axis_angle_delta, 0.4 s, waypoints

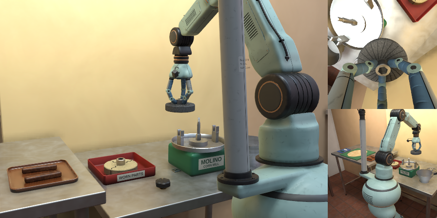R 497 12 1034, 0 0 -100, 96 27 0, 25, tips 0 -20 145, 18 11 146, -18 10 146. Base. Camera -623 664 1232, 87 -45 -18, -46 -89 1

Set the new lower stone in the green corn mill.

position: -13.0 -0.1 1.2; rotation: 0.10 0.67 0.74 0.7; gripper: 1.0; thumb: 0.0 2.5 -1.5; index: -3.1 -1.9 -2.3; middle: 3.0 -1.7 -2.2
base: 0.0 0.0 0.0
